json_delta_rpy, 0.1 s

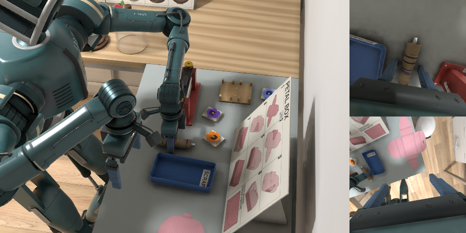R 407 -273 367, 0 0 -100, 0 -100 0, 110. L 383 100 21, 1 0 -100, -15 99 0, 54. Base. Camera 765 -936 1305, -23 65 -73, 95 31 -3

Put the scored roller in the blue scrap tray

{"left": {"position": {"x": 0.0, "y": 0.0, "z": -0.6}, "grip": 0.20}}
